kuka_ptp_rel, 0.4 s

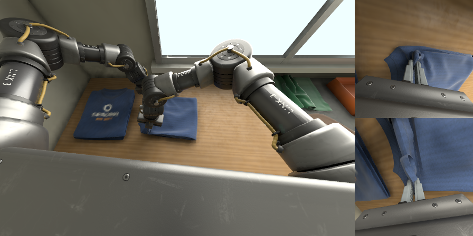R joints 89 -19 -110 90 -56 -9 18, 377 182 50, 5 27 -96, 0 -96 -27, 6. L joints 94 30 -119 94 -47 4 -28, 566 194 50, 9 -25 -96, -3 -97 24, 7. Torso joints 739. Base. Head 6 60. Camera 117 7 618, 49 5 -87, 10 -99 0

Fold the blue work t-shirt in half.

R: PTP_REL {A1 -0.46, A2 -0.94, A3 -1.62, A4 -1.60, A5 1.55, A6 0.33, A7 -0.48}
R: GRIP(5.8)
L: PTP_REL {A1 -0.97, A2 0.22, A3 -0.28, A4 -0.79, A5 0.66, A6 -0.23, A7 -1.01}
L: GRIP(6.9)
